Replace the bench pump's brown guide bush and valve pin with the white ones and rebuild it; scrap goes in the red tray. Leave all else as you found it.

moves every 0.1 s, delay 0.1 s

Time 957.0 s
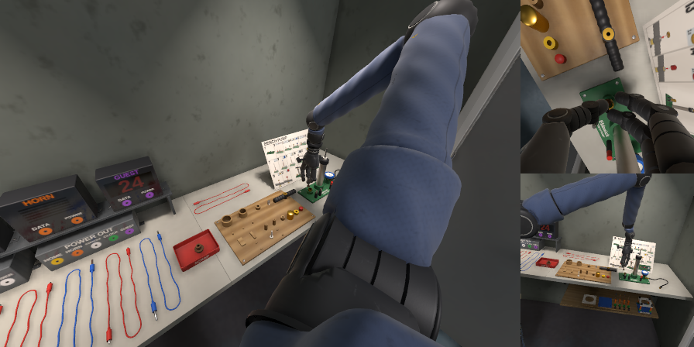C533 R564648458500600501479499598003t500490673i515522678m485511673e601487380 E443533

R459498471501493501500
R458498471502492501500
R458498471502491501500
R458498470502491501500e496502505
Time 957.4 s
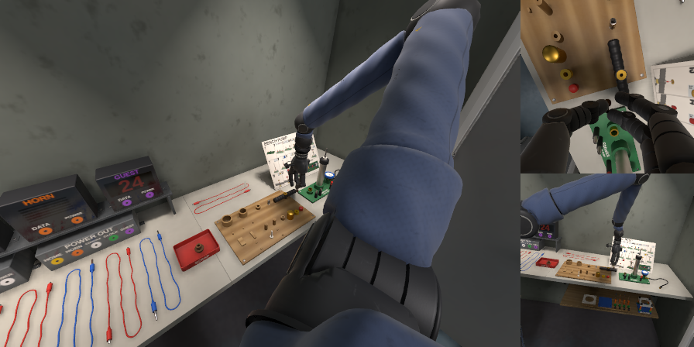C533 R546648446499600504467496594003t500490673i515522678m485511673e600485380 E443533

R457499470502491502500e495503506
R457499471503490502500
R458499471503490501500
R458498471502491501500
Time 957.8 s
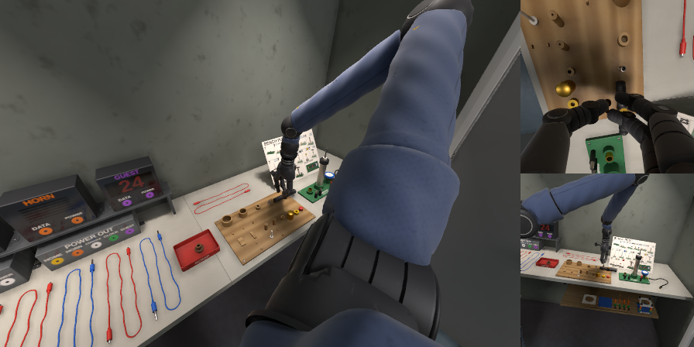C533 R527648433497600508454492588003t500490673i515522678m485511673e597486382 E443533

R458498471502491501500e491511513
R457498471502491501500e489511514
R458498470503491501500
R458499470503490501500
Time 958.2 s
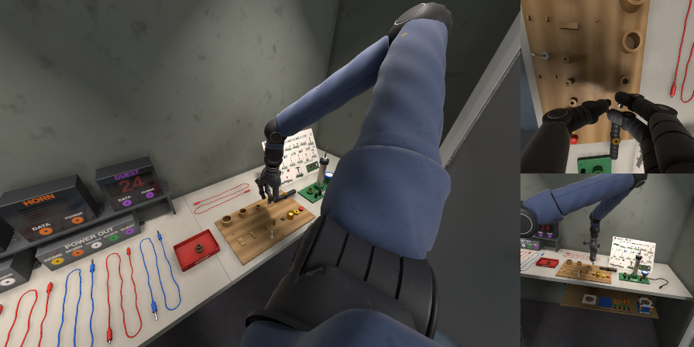C533 R508648421495599511442488581003t500490673i515522678m485511673e593490388 E443533

R458498470503490500500e484519520
R459499471502491500500e480517520
R463499475502492500500e484522519
R468499478502493500500e489527518
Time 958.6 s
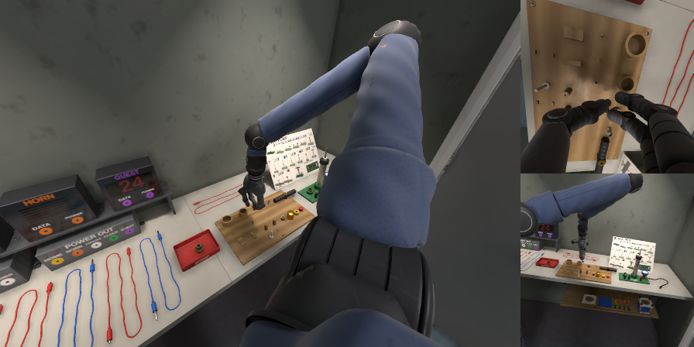C533 R491648409493599514431485571003t500490673i515522678m485511673e584498396 E443533

R471498479502494501500e484517515
R472498480502494501500e476507513
R472498480502494500500
R472498480502494500500
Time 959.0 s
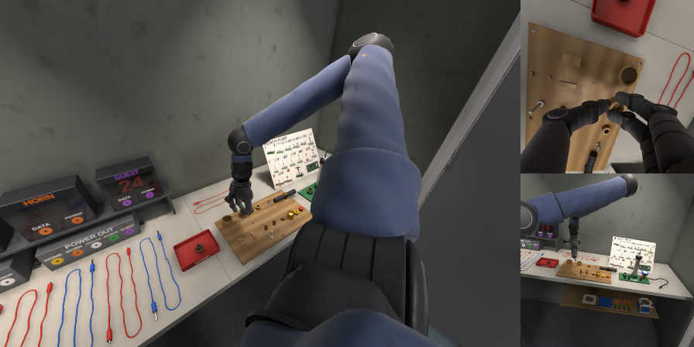C533 R478648401492598517425483564003t500490673i515522678m485511673e572500402 E443533

R470498480502493500500
R468498478502493501500
R466498476502493501500
R462498473502492500500
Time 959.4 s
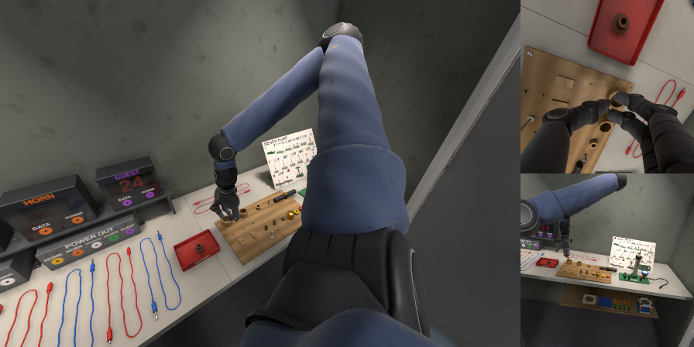C533 R464647391490598519419481555003t500490673i515522678m485511673e550494405 E443533

R459498471503492500500
R459499471502493500500e443496500
R465499475501495500500e456500500
R474498481
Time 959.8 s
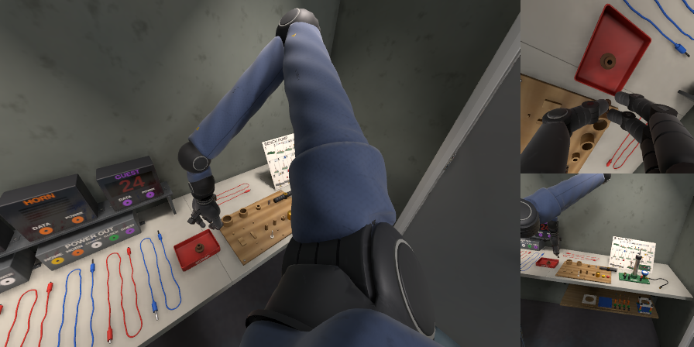C533 R448648380490597522413481546003t500490673i515522678m485511673e522488403 E443533

R484497488
R493498494
hold
hold
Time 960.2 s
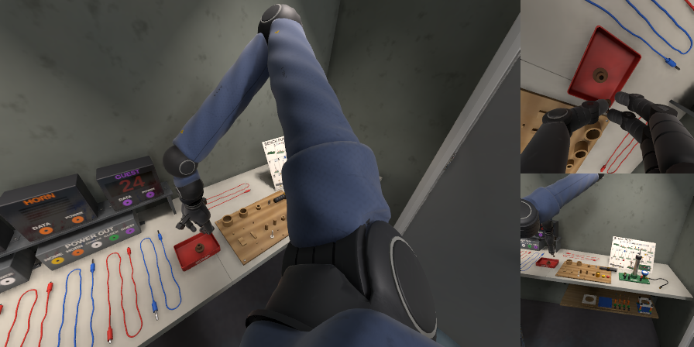C533 R443647377489597522413480546003t500490673i515522678m485511673e516487402 E443533

R498510499
R495522498
R495529498
R497529498
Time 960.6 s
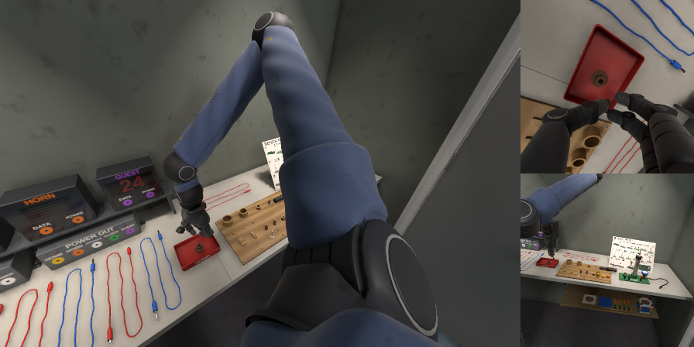C533 R441656377489597522413480546003t500490673i515522678m485511673e509492404 E443533

R500522499
R501512498
R501504498
hold
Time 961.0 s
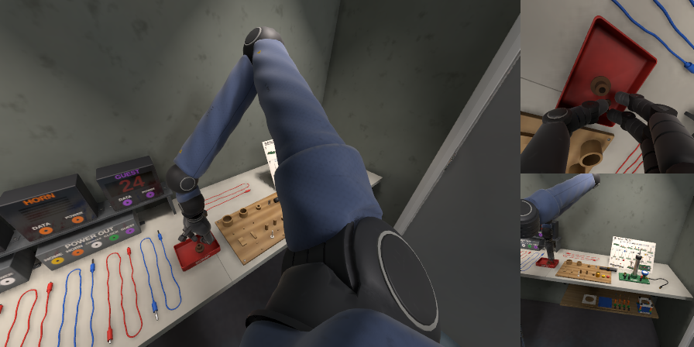C533 R441663377489597522413480546003t500490673i515522678m485511673e505498405 E443533

hold
Rm500497499
Rt500501500m500499500
Rt500499500i500501500m500501500
Rt500498500i500503500m500502500
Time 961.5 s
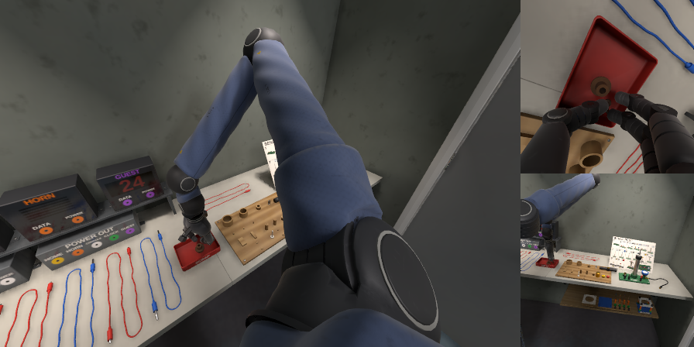C533 R441663377489597522413480546004t500490673i515522678m485511673e505498406 E443533

Rt500497500i500501500m500502500
R500498499t500498500i500499500
Rt500498500m500501500
R501496498t500493502m500503502
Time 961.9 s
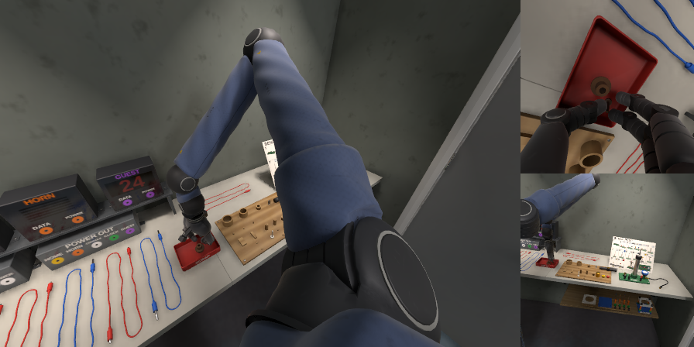C533 R441663377489597522413480546008t500488673i515523678m485513673e505497406 E443533

R501488498t500492503m500506504
R502478499t500492503m500506504
R510472500500498499500t500495502m500505503
R521471500499496498500t500497501m500503501
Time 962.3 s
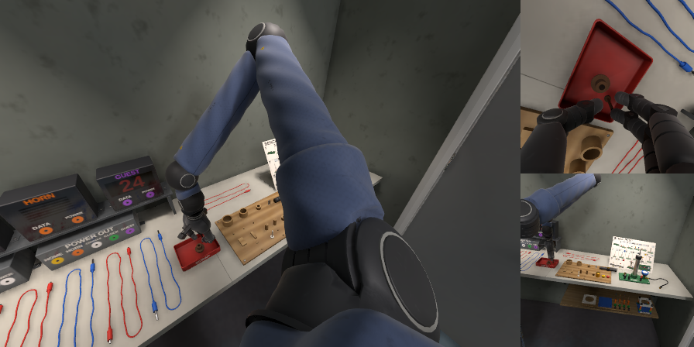C533 R442657377489597521413480545018t500480676i515522678m485518677e512492404 E443533

R534481502498494497500
R544493503497493497500m500502500
R548499504497493496500t500499500
R548500504497493496500
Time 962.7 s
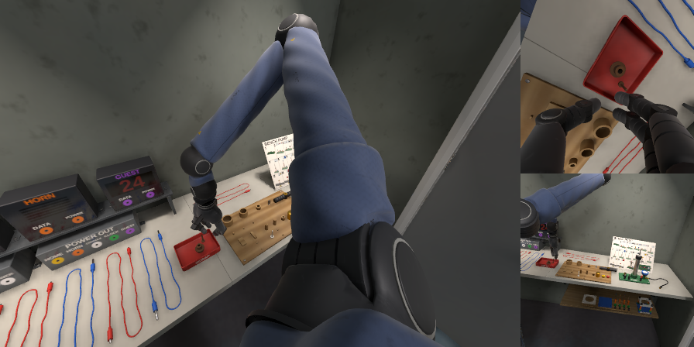C533 R458650378491598517409485537021t500478677i515522678m485521678e538493406 E443533

R544499502497493496500
R541499502498493496500
R538499502498494497500
R534499502498495497500
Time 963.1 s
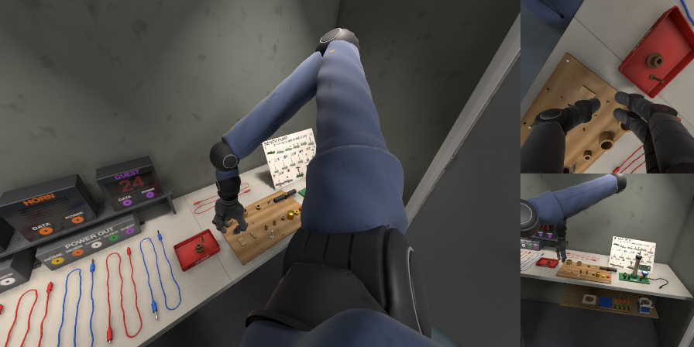C533 R477651380493599511404490528022t500477676i515522678m485521678e565502405 E443533

R531499502498495497500e533501489
R531499502499495497500e519479484
R533499501499494497500e512465480
R537499501498494497500e507459476
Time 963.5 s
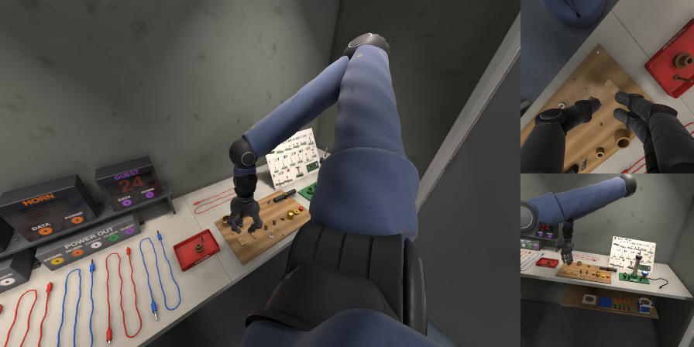C533 R491651380495600507402494520022t500477676i515522678m485522678e576495398 E443533

R540498503497494497500e514466475
R542498503496493497500e524479477
R537499503497493498500e529494483
R527499502498495498500e522500489
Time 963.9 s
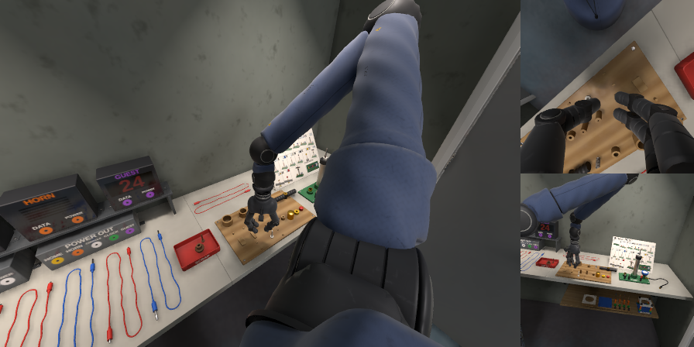C533 R509651382498600502400498510022t500477676i515522678m485522678e585484389 E443533

R514499500
R504499499499499499500
hold
hold
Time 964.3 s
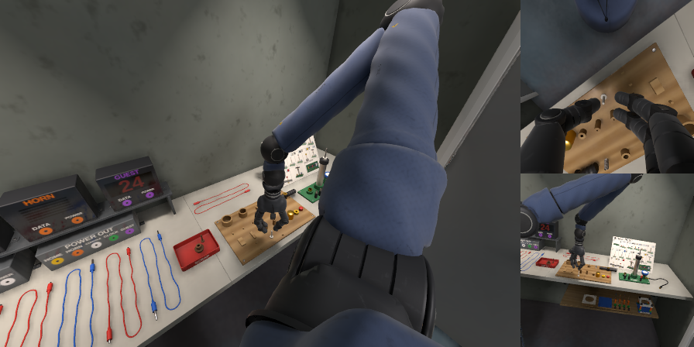C533 R513651383499600500400499506022t500477676i515522678m485522678e587484387 E443533

R503505501501496499500
R506513502501491499500
R506516502500489500500
R505515501500489500500
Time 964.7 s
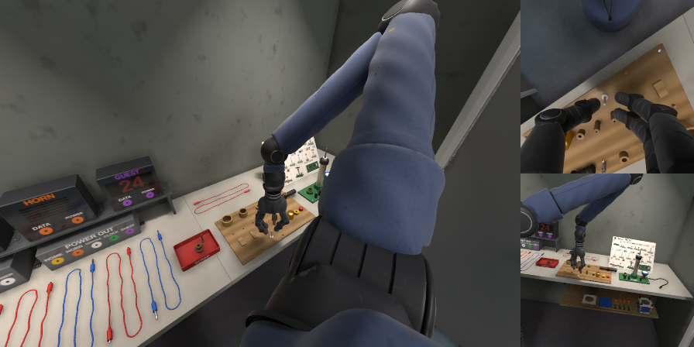C533 R515655384500600500400500497022t500477676i515522678m485522678e588488390 E443533

R503514499
R501513499500498500500
R500507499
R500502499
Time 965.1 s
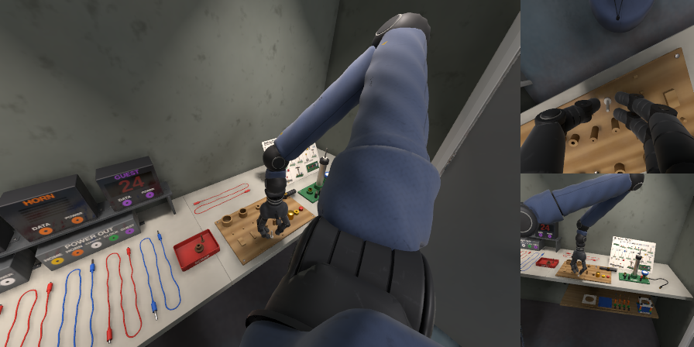C533 R516662384500600500401500489022t500477676i515522678m485522678e588494392 E443533

hold
hold
Rt500502501m500498500
Rt500507497m500495498
hold
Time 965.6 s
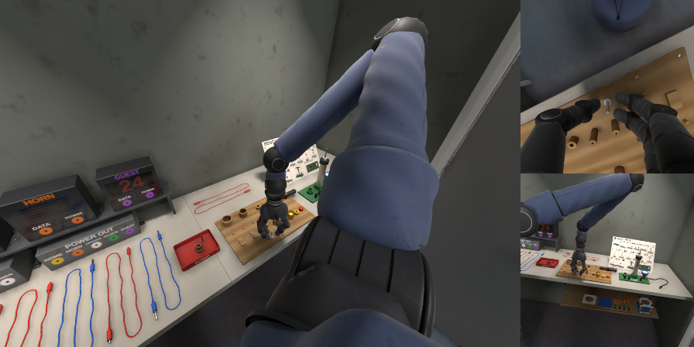C533 R516662384500600500401500489019t500479677i515522678m485520677e588494392 E443533

Rt500507497m500495498
Rt500505498m500495498
Rt500504499
Rt500504499m500496498
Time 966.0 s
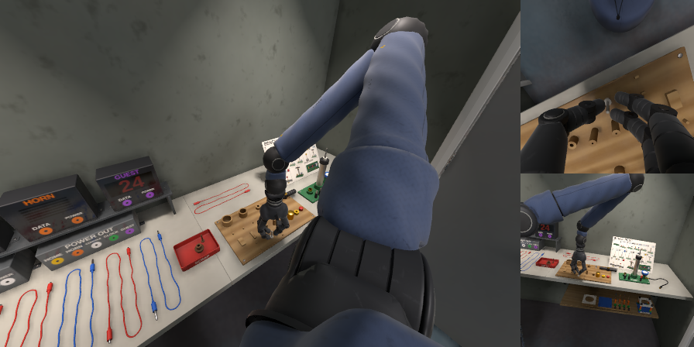C533 R516662384500600500401500489009t500486673i515522678m485514675e588494392 E443533

Rt500504499m500496498
Rt500504499m500496498
Rt500504499m500496498
Rm500496498
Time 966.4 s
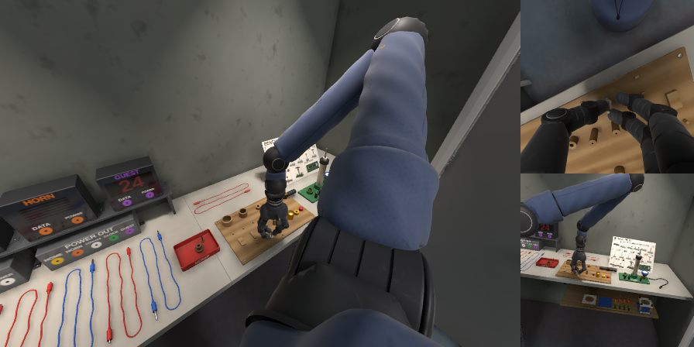C533 R516662384500600500401500489004t500490672i515522678m485511673e588494392 E443533

Rt500502500m500496498
R500497498
R500490498
R500483499
